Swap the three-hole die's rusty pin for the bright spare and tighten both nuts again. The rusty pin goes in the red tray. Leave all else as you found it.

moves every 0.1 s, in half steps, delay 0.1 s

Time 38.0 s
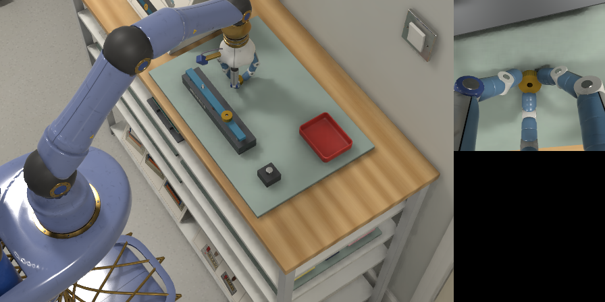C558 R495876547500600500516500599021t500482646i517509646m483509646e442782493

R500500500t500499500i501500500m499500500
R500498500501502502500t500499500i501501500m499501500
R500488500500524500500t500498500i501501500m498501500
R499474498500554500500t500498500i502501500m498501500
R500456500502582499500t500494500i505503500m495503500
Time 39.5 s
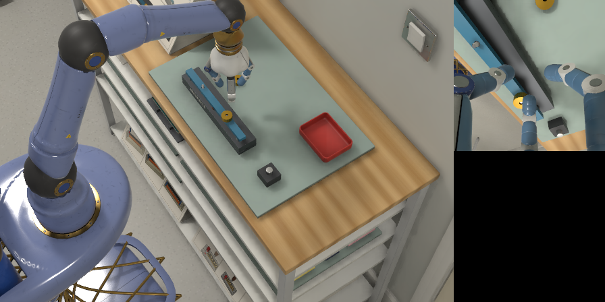C558 R490856524500600501584500446039t500473647i524514647m476514647e423768484

R489504449498606501500
R493506464497590499500
R496508478499570498500
R498504490500538500500
hold
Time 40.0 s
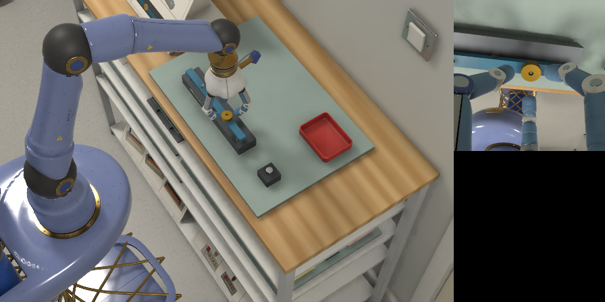C558 R488857511500600500511500401039t500473647i524514647m476514647e418765481

R500500500498502501500
hold
R500500500
R500502500500506500500
R502510499500546500500
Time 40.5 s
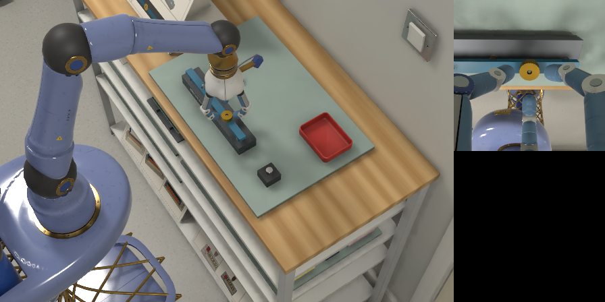C558 R488857511500600500506500400039t500473647i524514647m476514647e418765481

R503518501500588500500
R503522501499606498500
R503520501499606498500
R500514500499584498500
R500508500500560500500
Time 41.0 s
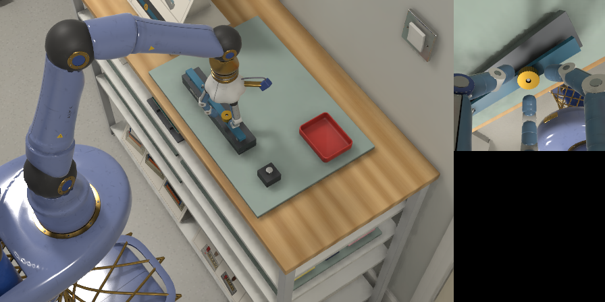C558 R488862511500600500437500422039t500473647i524514647m476514647e419766484

R500504500500546500500
R500506500500544500500
R500506500500540500500e488508530
R500502500500524500500m499500500
hold
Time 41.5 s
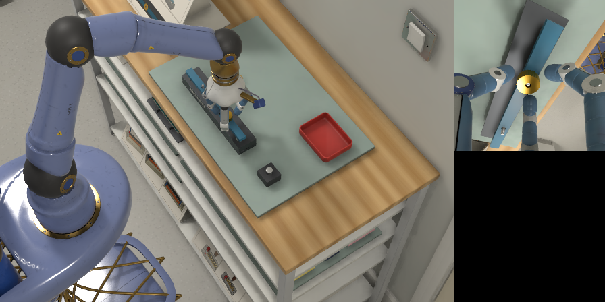C558 R488864511499600500408499460039t500473647i524514647m477514646e418767488

Rm498500501
hold
Rt500503500i497498500m501499501
R502498499t500505500i496497500m503498501
Rt500508500i493496500m506496500
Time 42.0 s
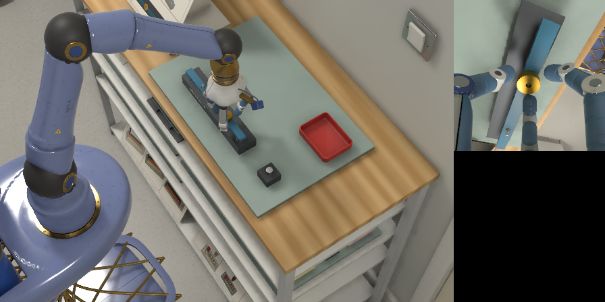C558 R488863511499600500407499463037t500474647i523513647m477514647e417768490

Rt500505500i495498500m505497500
R500498500t500505500i495498500m505497500
Rt500502500i498499500m502498500
Rt500505498i494496497m506496497
Rt500507497i491495496m509494495
R500500500500496500500t500508496i490494495m511494494
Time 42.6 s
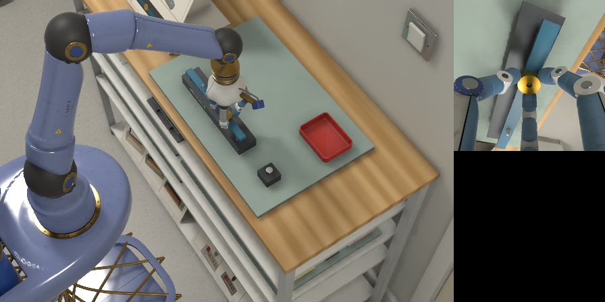C558 R489863511499600500407499463023t500481647i516510646m482510647e417768490

R500500500500484500500t500508496i490494495m511494494
R500498500500468500500t500508496
R500498500500450500500i491494495
R500498500502432499500
R500498500502412499500m511495495
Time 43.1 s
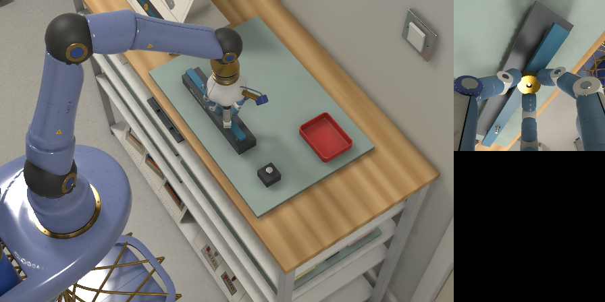C558 R489863511500600500418499443021t500481646i515510646m483509646e418767489

R500498500500398500500
R500498500500392500500t500510496i489493494m513493494
R500498500501392502500t500511495i487492493m515492493
R499498498501392502500t500512495m515492492
R500498500500392500500
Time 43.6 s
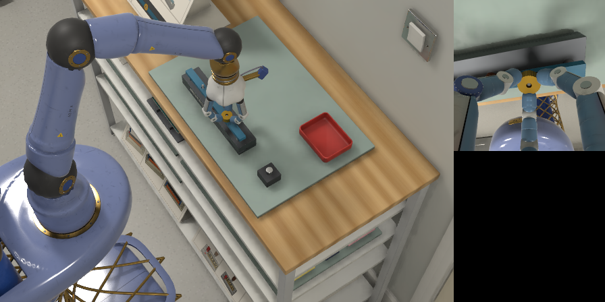C558 R489863511500600500496500400021t500481646i515509646m483509646e419767485

R499498498500390500500
R499498498501392502500
R501498497501392502500
R501498497500392500500
R499498498500390500500
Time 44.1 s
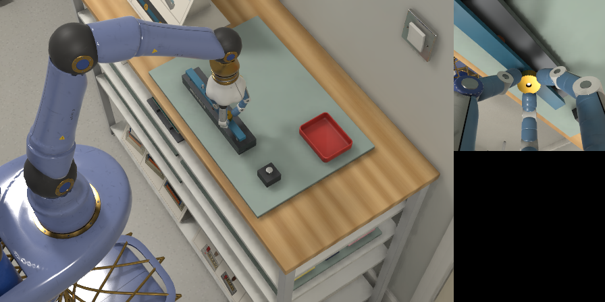C558 R489863511500600500582500443021t500481646i516509646m484509646e420766482

R501498497501394502500
R501498497501394502500
R501498497500392500500
R502498499498390501500
R502498499498392501500
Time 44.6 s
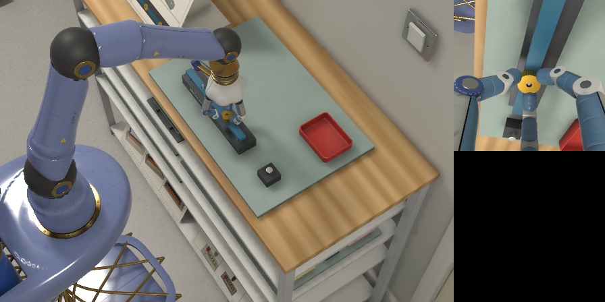C558 R489863511500600501592500540021t500481646i516509646m484510646e421766479

R502498499501392502500
R501498497501392502500
R501498497500392500500
R502498499500392500500t500512494i485492492m513491493
R502498499500392500500
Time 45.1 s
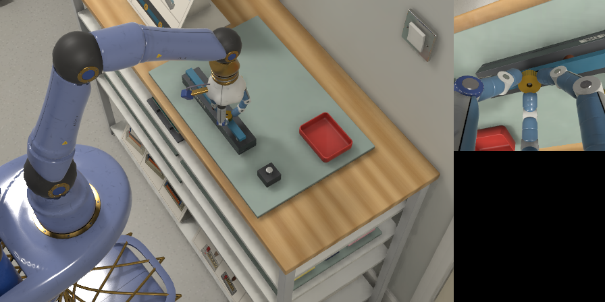C558 R488863511500600500514500599021t500482646i516509646m484510646e423766476

R502498499500392500500
R502498499500392500500
R502498499498392501500
R502498499498392501500
R502500499501392502500
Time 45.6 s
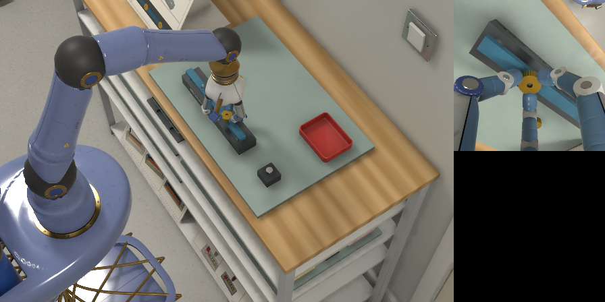C558 R489863511500600500423500564021t500482646i516510646m484510646e424766474

R502500499501392502500
R500498500500398500500
R500498500500420500500
R500500500500444500500
R500500500500454500500
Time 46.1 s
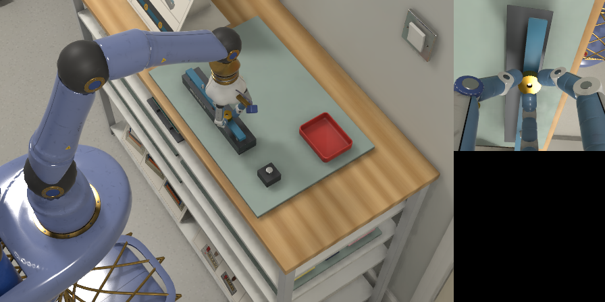C558 R489863511500600500402500478021t500482646i515510646m483510646e426766471

R500500500498456501500t500509496i489492494m513493493e517504477
R500502500498460501500t500505498i495496497m507496497e532510454
R502500499500474500500t500501499i498499499m501499499e528510455
R502500499502500499500t500499500i500501500m499500500
R500500500502548499500t500499500i501501500m499501500
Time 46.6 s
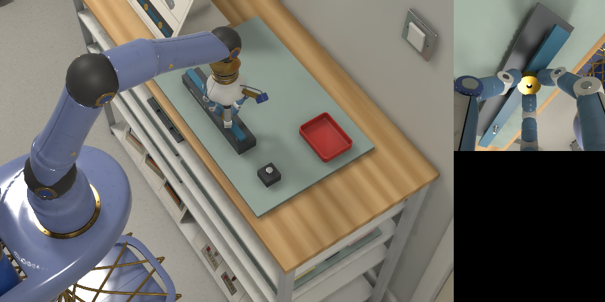C558 R489863511500600499417500444022t500482646i515510646m482510646e431768464

R500500500500590500500t500498500i502501500m499501500
R500500500500606500500t500498500i502501500m499501500
R500500500499608498500t500497500i502501500m498501500
R498498501501608497500t500498500i502501500
R500498500501610497500t500498500i502501500m499500500
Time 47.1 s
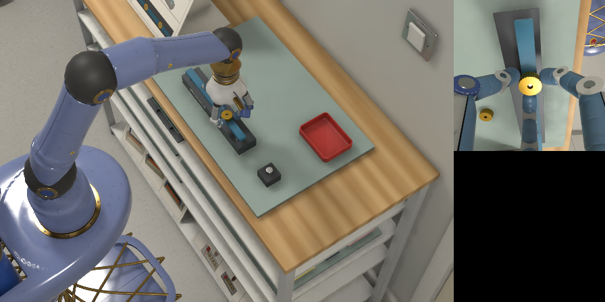C558 R489863511500600500401500515028t500479646i518512646m480512647e429767467

R500500500500608500500i502500500
R500500500500608500500t500498500
R500498500499608498500
R500498500499608498500i501500500
R500500500500610500500
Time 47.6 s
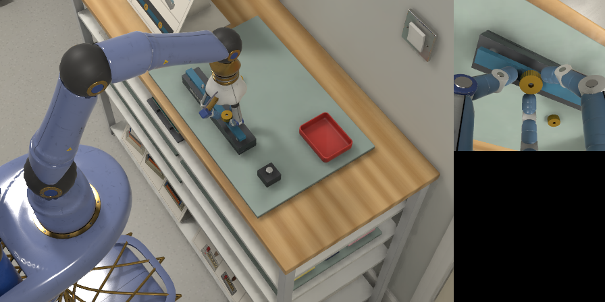C558 R489863511500600500471500596032t500476646i520512646m479512647e426766471

R500500500500608500500
R500500500499608498500
R500500500499608498500
R500500500501608497500
R500498500501608497500
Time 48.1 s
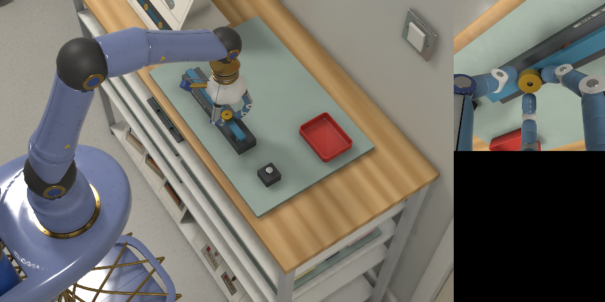C558 R489863511500600500566500575032t500475646i521512646m479512647e424766474

R499498498500608500500
R500500500500610500500
R500500500499608498500
R500500500499608498500
R500500500501608497500
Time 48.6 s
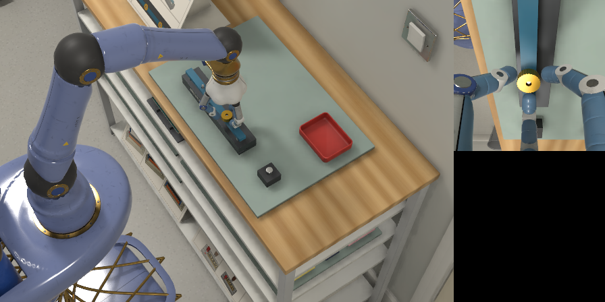C558 R489863511500600500600500494032t500475646i521512646m479512647e423766476

R500500500501608497500
R499498498500610500500
R500498500500608500500e499500503
R500500500499608498500
R500500500499608498500
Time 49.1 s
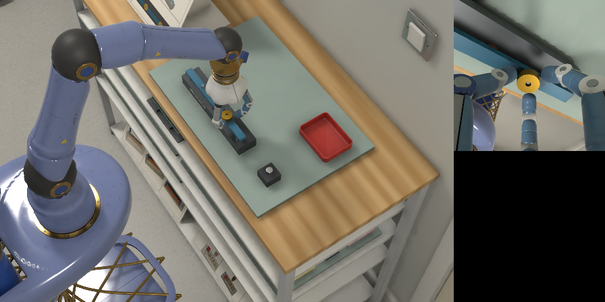C558 R489863511500600500538500408032t500475646i521512646m479512647e422766478

R500500500499608498500
R500500500500610500500
R500500500500608500500
R500498500499600498500t500503500i497499500m503498500
R500498500499576498500t500504500i496498500m504498500
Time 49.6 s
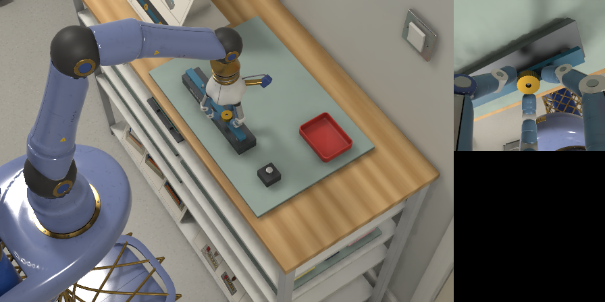C558 R489863511499600500442500419032t500475646i521512646m479512647e421766481

R500500500499554498500m504498500
R500502500500544500500t500504500i497498500m505498500
R498502501501544502500t500504501i497498501m500500499e487506533
R499500498500538500500t500501500i498498499m504498498e476508554
R501498502t500506497i492495496m510494495
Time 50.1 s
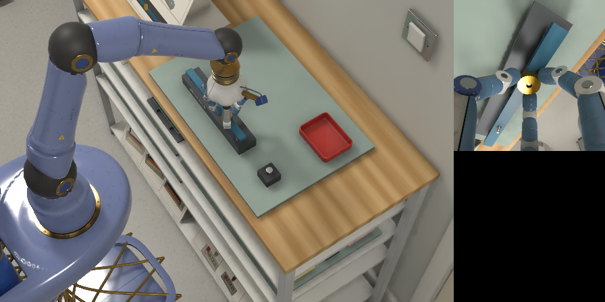C558 R489863511499600500411499454024t500480647i517510647m482511647e419767484

R500498500t500509495i486493492m514491493
R501498497500500500500t500507496i488495494m510493495
Ri489495495
hold
R500498500500498500500i490496495
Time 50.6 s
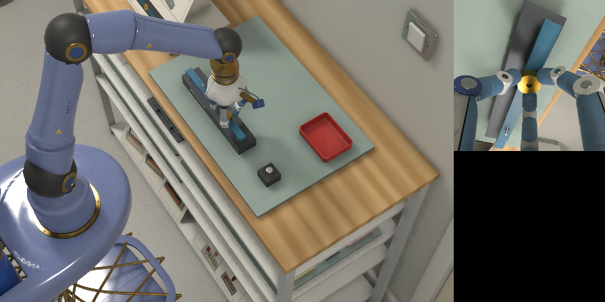C558 R489863511500600500408500461021t500481646i516509646m484510646e417767489

R500498500500464500500t500507497
R502498499500422500500t500506497i491496495m509495496
R502498499500398500500t500507497i491495495m511495495
R500498500500392500500t500508496i490493494m513495494
R500498500500392500500t500509496i489492494m514494494
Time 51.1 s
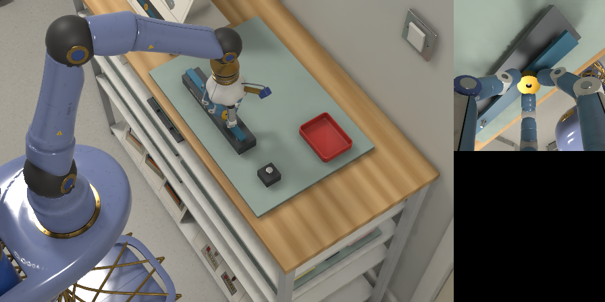C558 R489863511500600500436500423021t500481645i515510646m483509646e418767487

R500498500501390502500
R500496500501392502500i489493494
R500496500501394502500
R500498500502392499500
R500498500502390499500
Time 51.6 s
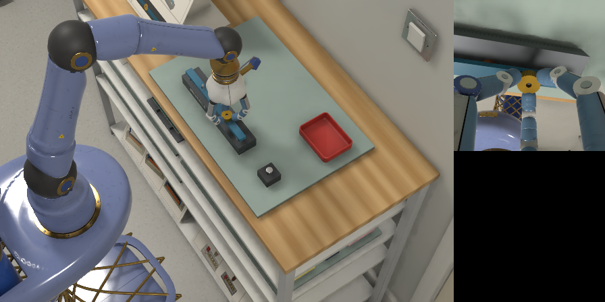C558 R489863511500600499531499405021t500481646i516509646m484509646e420766483

R499498498501390502500
R502498499499392503500m513495494
R502498499500394500500
R499498498500392500500
R499498498501392502500
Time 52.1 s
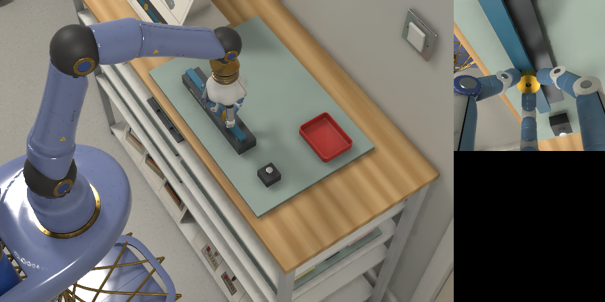C558 R489863511500600500597500476021t500481646i516508646m484509646e421766480

R501498497501392502500
R501498497501390502500
R502498499501392502500
R502498499500392500500
R501498497500392500500
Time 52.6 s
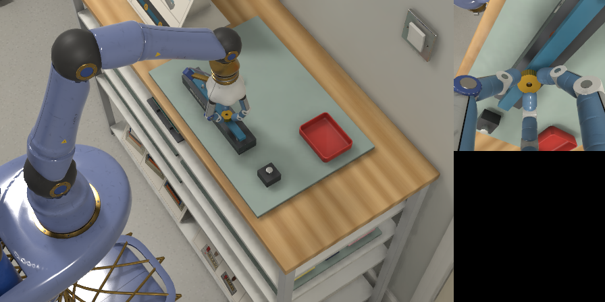C558 R489863511500600500572500570021t500481646i517508646m485509646e422766477

R501498497498392501500m511495495
R502498499498394501500
R502498499501394502500
R501498497501392502500
R501498497500392500500
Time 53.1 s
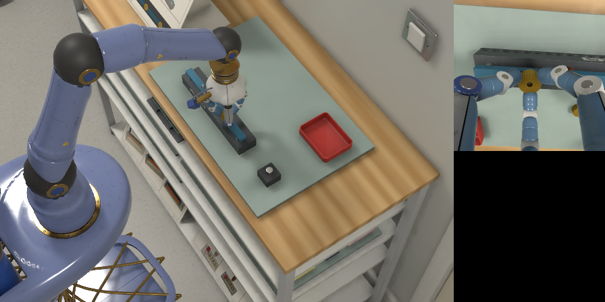C558 R489863511500600500479500598021t500482645i517509646m485510646e424766475

R500498500498392501500
R500498500498392501500
R502498499501394502500
R501498497501392502500
R501498497500394500500
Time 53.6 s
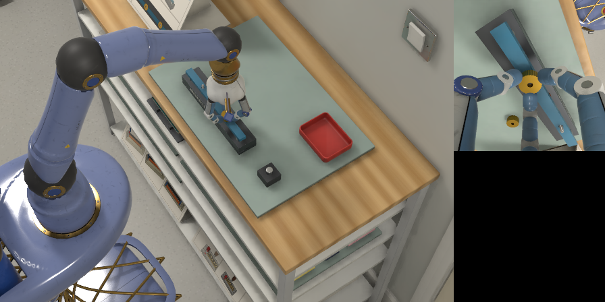C558 R489863511500600500406500535021t500482645i517510646m484510646e425766472

R499498498500414500500
R500498500500438500500
R502500499498452501500
R501500497498456501500e510504486
R501502497500458500500t500506497i490493495m510495495e524508461
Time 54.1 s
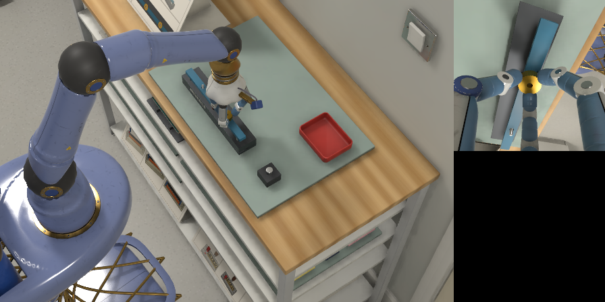C558 R489863511500600500407500463021t500482645i516510646m484510646e426766471

R501500497500470500500t500502499i496498498m504498498e528510455
Rt500499500i501500500m500501500e522508468
R500500500500534500500t500499500i502501500m500501500
R500500500502582499500t500498500i503501500m500501500
R500500500501604497500t500498500m499501500
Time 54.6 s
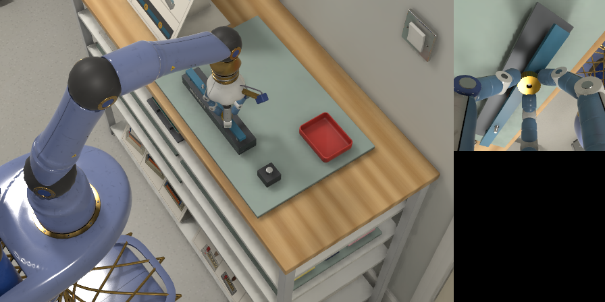C558 R489863511500600500408500461025t500480646i517510646m482511647e430767464

R500500500499608498500i502501500m498500500
R500500500499608498500
R500498500499608498500
R498498501500608500500i501501500
R501500502502608499500t500498501m499500500
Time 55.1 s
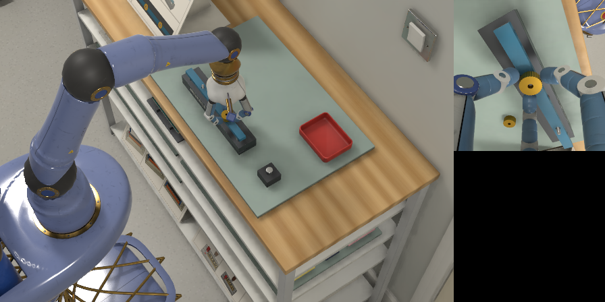C558 R489863511500600500413500549029t500478646i519512646m480512647e428767467

R501500502501608497500i502501501
R500500500499608498500t500498501
R499498498500608500500
R500498500500610500500t500499500
R500500500499608498500
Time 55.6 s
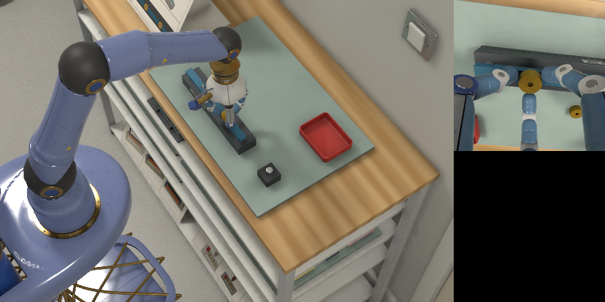C558 R489863511500600500495500600032t500477647i521512647m479512647e426766471

R500500500499608498500
R500500500502610499500
R500500500502608499500
R499500498499608498500
R500498500499608498500
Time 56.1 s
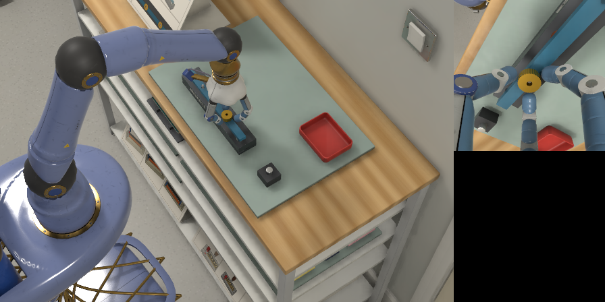C558 R489863511500600500582500557032t500476646i521512647m479512647e424766474

R500498500500608500500
R500500500500608500500
R500500500499608498500
R500500500499608498500
R500500500501608497500
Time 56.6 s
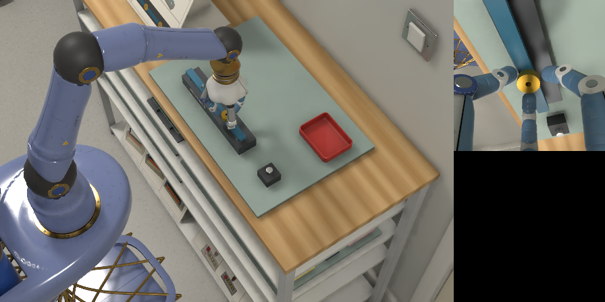C558 R489863511500600500587500451032t500476646i521512647m479512647e423766477

R500500500501606497500
R498498501500608500500
R500498500500608500500
R500500500499610498500
R500500500499608498500
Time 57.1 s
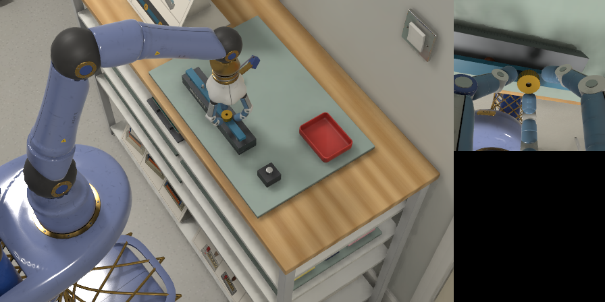C558 R489863511500600500514500401032t500476646i521512647m479512647e422766479

R498500501500608500500e497500503
R500500500500604500500t500502500i498498500m503499500
R499500498499584498500t500505500i495497500m505497500
R500500500499560498500
R500500500500546500500t500505500i495497499m504497499
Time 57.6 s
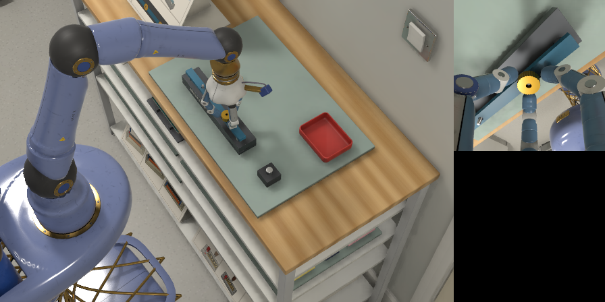C558 R489863511500600500429500430029t500478646i520511647m481511647e421766481

R500500500500542500500t500501499m504498498e493504520
R500502500500540500500t500505497i493496496m509495495e479508551
R500500500500528500500t500506496i491496495m511493494e478510549
Rt500507497m509493495
Rt500506498m507492496
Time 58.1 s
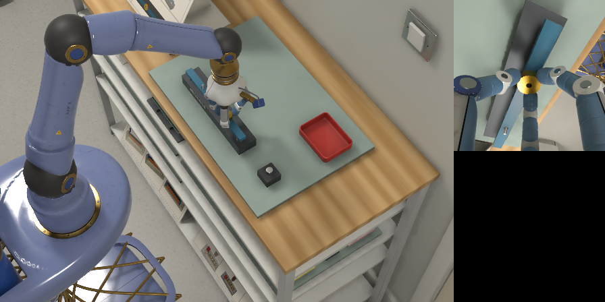C558 R489863511500600500408500461022t500481645i516509646m484511646e417768489

Ri491496496m508492496
R500496500500498500500t500508497i489495495m511491494
R500496500500464500500t500506498i492496497m508493496
R500498500500420500500
R500498500500398500500t500507497i491495496m510493495
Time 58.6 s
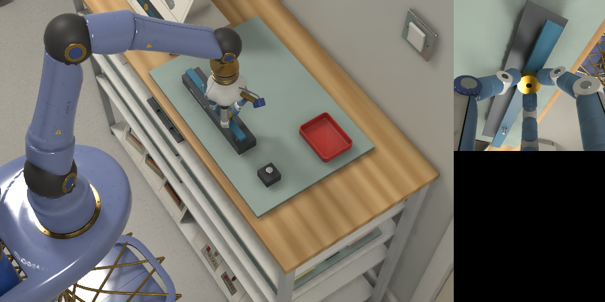C558 R489863511500600500417500445021t500481646i515509646m483509646e417767488

R500498500500394500500t500508496i490494495m512492494
R500498500500392500500t500510496i489493494m513492493
R500498500501392502500
R500498500501392502500t500509496
R500498500501392502500
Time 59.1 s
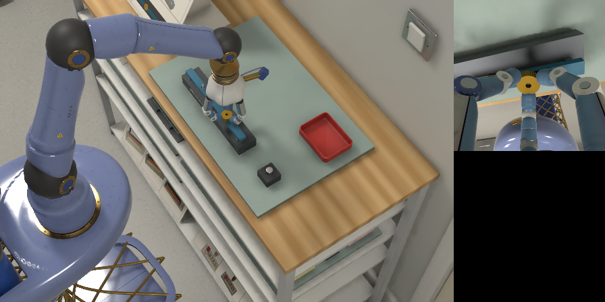C558 R489863511500600500502500400021t500481646i515509646m483509646e419767484

R500498500500392500500
R500498500500392500500
R499498498501392502500
R499498498501392502500
R499498498500392500500
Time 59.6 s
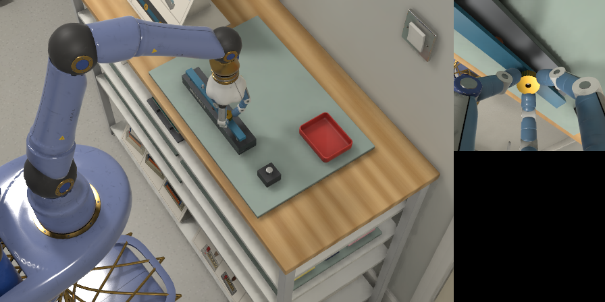C558 R489863511500600500580500440021t500481646i515509646m483509646e420766482

R499498498500394500500
R499498498499392503500
R499498498499392503500
R501498497500394500500
R501498497500394500500
